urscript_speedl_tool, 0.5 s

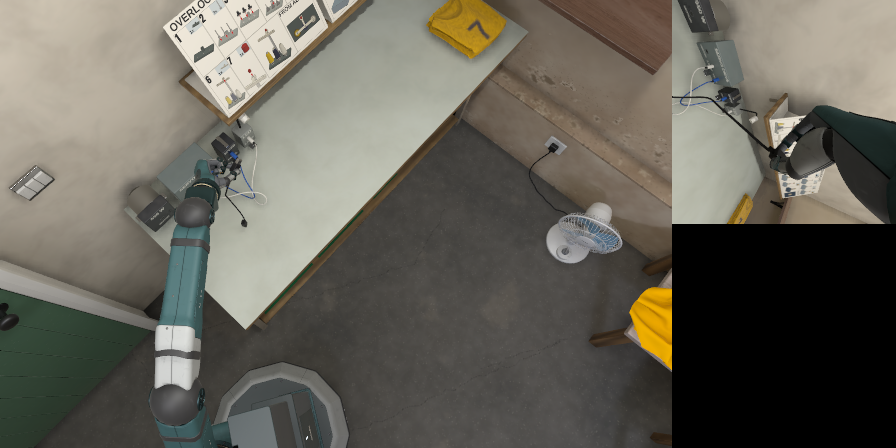R -275 1117 502, 57 67 48, -69 7 72, 2, tips 14 36 124, 16 60 125, 7 45 63. Base. Camera 1583, -2 95 31, 100 2 0

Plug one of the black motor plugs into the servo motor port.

speedl(in_tool([0.000, 0.001, 0.000, 0.00, 0.00, 0.00]), a=5)
rq_move(255)
set_thumb([0.000, 0.000, 0.000])
set_index([0.000, 0.000, 0.000])
set_middle([0.000, 0.000, 0.000])
set_base([0.001, 0.000, -0.340])
